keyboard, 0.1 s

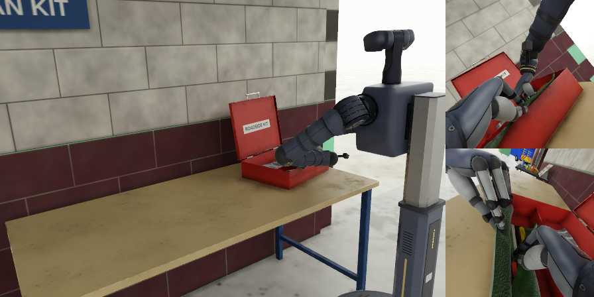R 444 640 1933, 4 95 -30, -90 -10 -42, 0, tips 15 39 125, 16 53 126, 7 45 63, -10 43 56, -22 42 51. L 468 574 1874, -15 71 69, 14 71 -69, 0, tips 17 -38 126, 17 -51 126, 6 -45 62, -10 -43 56, -22 -42 51. Base. Camera 697, -1 25 97, 100 4 0

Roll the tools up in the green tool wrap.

L> thumb -1 10 6 index -2 -10 8 middle 0 1 2 ring 0 1 2 little 0 1 1
